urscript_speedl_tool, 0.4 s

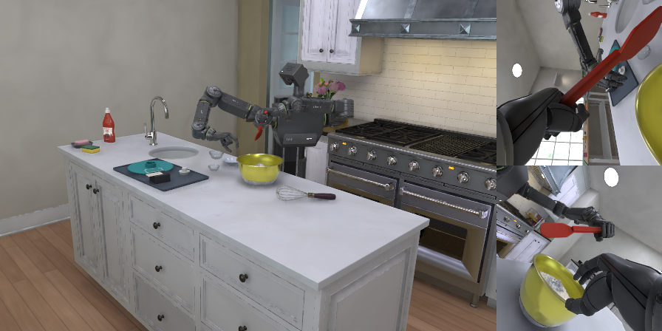R -64 552 2111, 59 79 -20, 74 -62 -26, 32, tips 12 17 105, 20 61 106, 5 61 105, -8 34 55, -18 33 50. L 63 423 2038, -46 69 -56, 89 32 -33, 0, tips 29 -55 86, 17 -35 53, 4 -34 54, -8 -32 49, -19 -31 46. Base. Camera 711, 1 29 96, 100 -2 0

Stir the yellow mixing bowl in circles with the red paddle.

speedl(in_tool([0.000, 0.000, 0.000, 0.00, 0.00, 0.00]), a=5) # right
rq_move(155) # right
set_thumb([0.000, 0.000, 0.000]) # right
set_index([0.000, 0.000, 0.000]) # right
set_middle([0.000, 0.000, 0.000]) # right
set_ring([0.000, 0.000, 0.000]) # right
set_little([0.000, 0.000, 0.000]) # right
speedl(in_tool([-0.076, -0.017, -0.036, -0.18, -0.70, 0.47]), a=5) # left
rq_move(255) # left
set_thumb([0.000, 0.000, 0.000]) # left
set_index([0.000, 0.000, 0.000]) # left
set_middle([0.004, 0.002, -0.002]) # left
set_ring([0.000, 0.000, 0.000]) # left
set_little([0.000, -0.003, 0.000]) # left
set_base([0.000, 0.000, 0.000])
